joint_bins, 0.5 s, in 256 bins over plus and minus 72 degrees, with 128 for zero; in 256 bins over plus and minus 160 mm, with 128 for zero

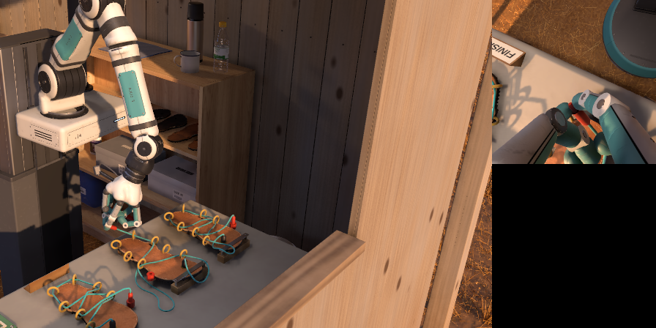R joints 12 33 125 -38 42 -31, 397 -176 87, -28 -36 -89, 55 70 -45, 37, tips 0 26 106, 9 -2 147, 16 22 108, -16 22 108, -10 -2 148. Torso joints 766. Base. Camera 1419 -1240 975, -44 79 -43, 85 51 7

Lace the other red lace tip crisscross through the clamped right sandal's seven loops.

130 119 131 117 140 127 59 128 128 128 128 128 128 128 128 128 128 128 128 128 128 128 128 128 128 128
